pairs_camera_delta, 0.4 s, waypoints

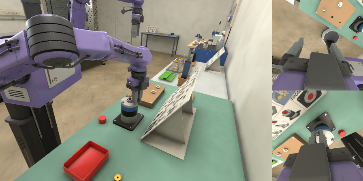R 2 48 677, -7 88 46, -79 23 -56, 15. L -3 -375 942, -7 88 46, -17 45 -88, 94. Base. Camera 488, 7 -88 -46

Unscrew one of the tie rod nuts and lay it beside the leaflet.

R: position x=+0 y=-5 z=-3 rotation rx=-1.9 ry=+25.5 rz=+13.3 | L: position x=+0 y=+1 z=+1 | base forward=+0 left=+0 turn_left=+0.0
